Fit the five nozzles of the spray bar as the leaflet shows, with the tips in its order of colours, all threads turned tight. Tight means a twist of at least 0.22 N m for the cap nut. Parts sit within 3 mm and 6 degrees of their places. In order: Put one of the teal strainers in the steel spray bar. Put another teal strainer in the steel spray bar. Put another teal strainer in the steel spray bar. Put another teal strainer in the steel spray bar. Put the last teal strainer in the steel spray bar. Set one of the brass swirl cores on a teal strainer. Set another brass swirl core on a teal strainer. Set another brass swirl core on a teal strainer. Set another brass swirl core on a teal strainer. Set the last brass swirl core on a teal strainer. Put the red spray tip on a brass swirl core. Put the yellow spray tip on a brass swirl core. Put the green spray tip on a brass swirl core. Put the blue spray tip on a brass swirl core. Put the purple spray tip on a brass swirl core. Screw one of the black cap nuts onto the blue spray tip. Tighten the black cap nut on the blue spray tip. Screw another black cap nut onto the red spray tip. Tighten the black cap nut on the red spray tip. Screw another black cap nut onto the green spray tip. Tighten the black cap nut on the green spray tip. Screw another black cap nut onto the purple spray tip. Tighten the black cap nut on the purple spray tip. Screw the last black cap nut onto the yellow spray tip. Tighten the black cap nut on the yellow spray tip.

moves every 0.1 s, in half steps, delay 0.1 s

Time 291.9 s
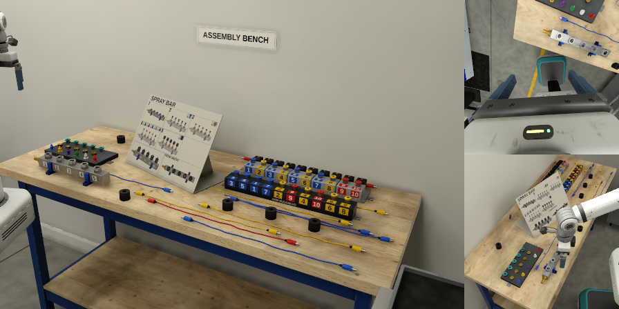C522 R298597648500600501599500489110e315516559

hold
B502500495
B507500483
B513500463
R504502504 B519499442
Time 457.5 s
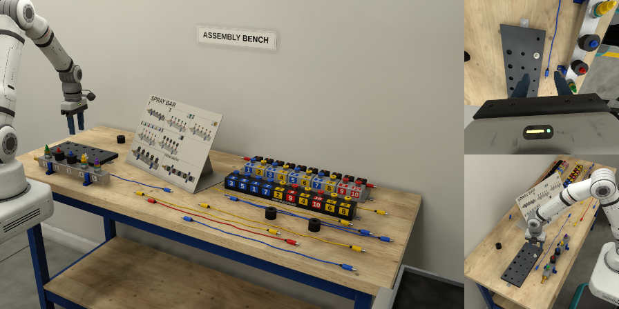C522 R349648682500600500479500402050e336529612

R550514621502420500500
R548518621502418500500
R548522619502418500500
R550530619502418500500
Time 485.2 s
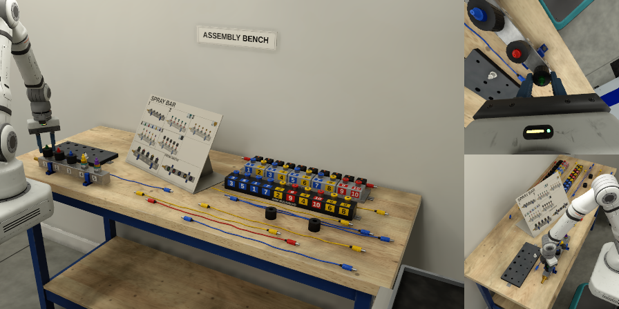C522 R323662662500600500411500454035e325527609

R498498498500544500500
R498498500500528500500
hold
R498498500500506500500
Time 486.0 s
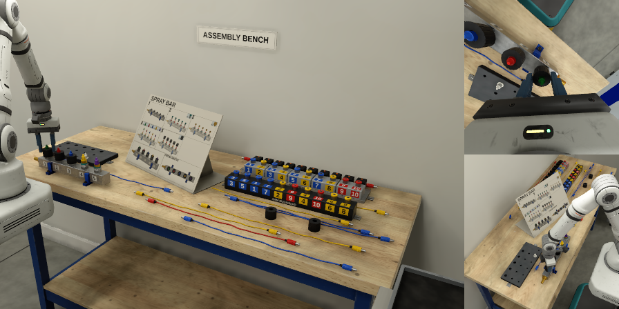C522 R323662661500600500402500478036e325527609

R500498498
hold
R502498500500498500503
R500490500500486500500
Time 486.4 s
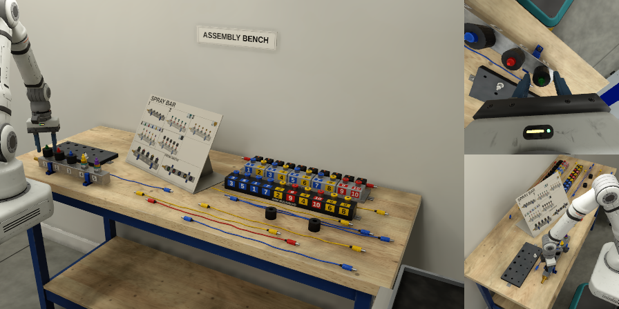C522 R323662661500600500402500479050e325526608

R500476500500468500500
R500456500500442500500
R500436500500418500500
R500418500500402502500
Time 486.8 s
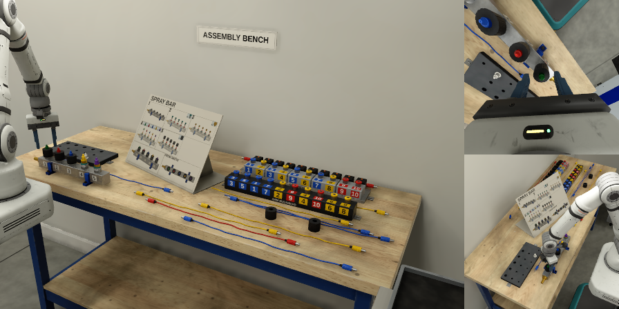C522 R323656661500600500412500452050e325525605

R500412500500396502500
R500422500500396500500
R500438500498404500500
R500458500498426500500
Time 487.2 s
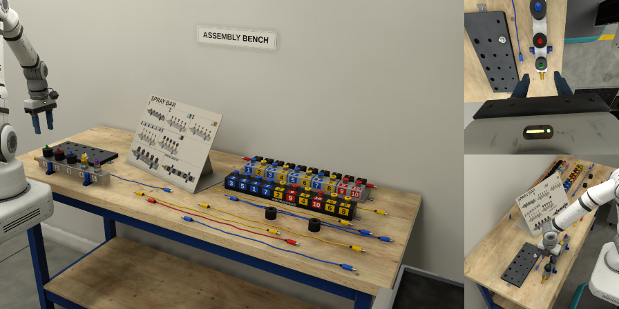C522 R323640661500600501464501407050e325519592

R500474500500450500500
R500490500500474500500
hold
hold
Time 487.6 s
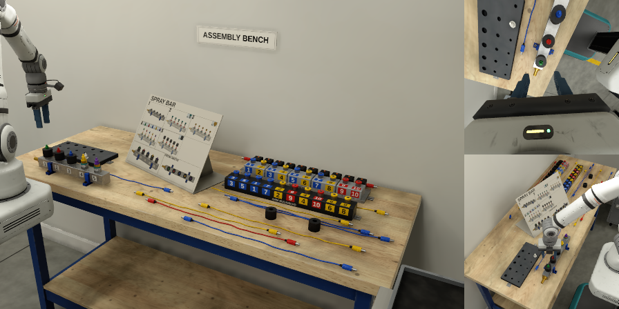C522 R322635661500600500494500400050e326518588

R500500500
hold
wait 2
R500502500
hold
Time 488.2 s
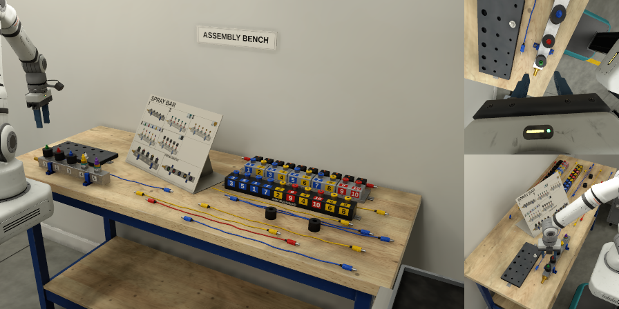C522 R322635661500600500494500400050e326518588

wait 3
B500500497
B500500490
B500500481
B500500470
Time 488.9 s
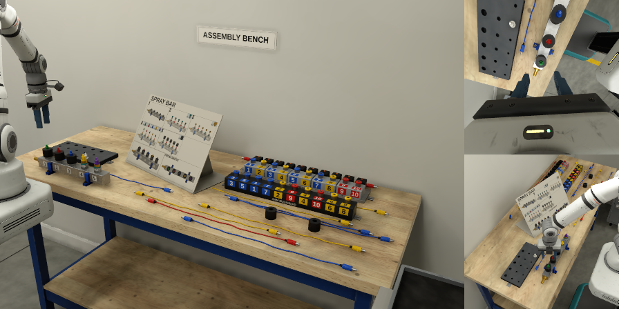C522 R323636661500600500494500400050e326518589

R502500500 B500500459
B500500450
R502500500 B499499440
B499499430
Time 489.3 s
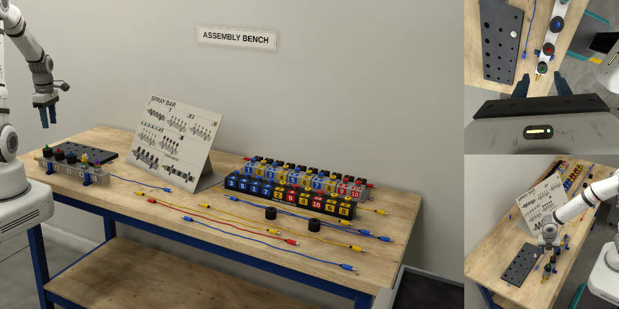C522 R330635661500600500488500401050e328518588

B499499421
R502500500 B500498414
B499498405
B500498398
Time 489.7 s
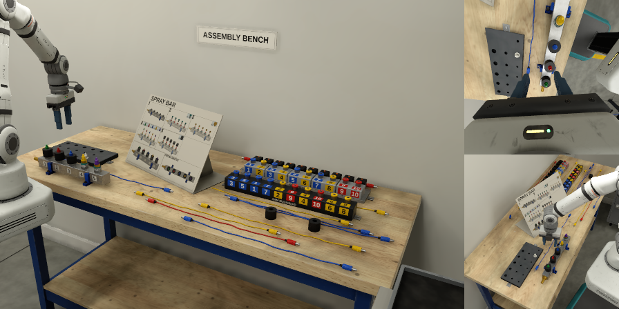C522 R343636659500600500476500403050e334518587

B500497392
R502500500 B500496386
B499496380
B499494375
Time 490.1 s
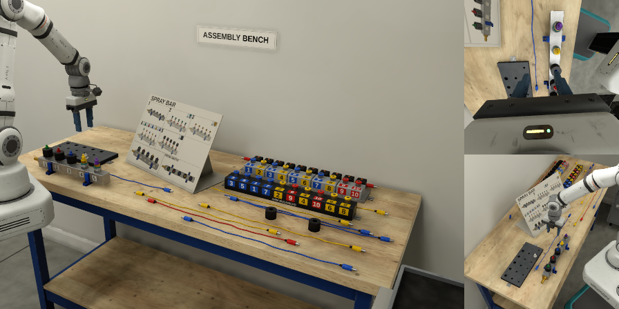C522 R367636652500600500455500411050e341518584

R502500498 B500493371
B499493366
B500491364
B501489366
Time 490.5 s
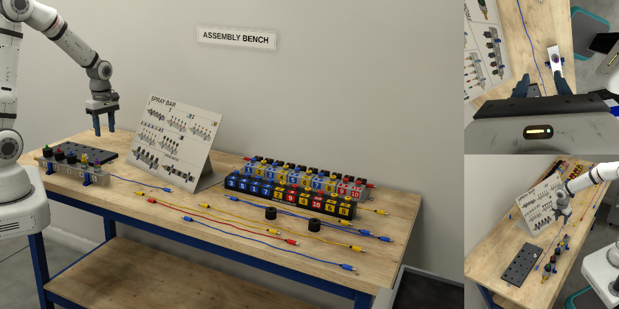C522 R390636638500600500435500424050e348518579

B501489366
B499491369
B501486376
B502484387
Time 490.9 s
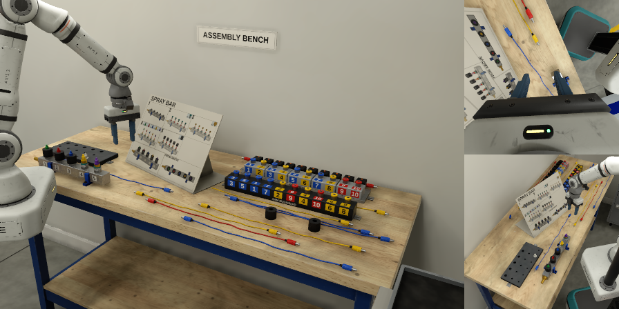C522 R411636617500600500416500445050e355518571

B497489393
B497485396
B499480409
B496483412
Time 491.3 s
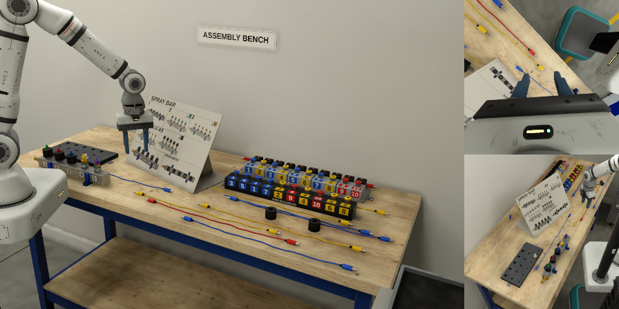C522 R427635593500600499406500467050e362518562

R492498510 B496482411
B500477426
B498479438
B496479442
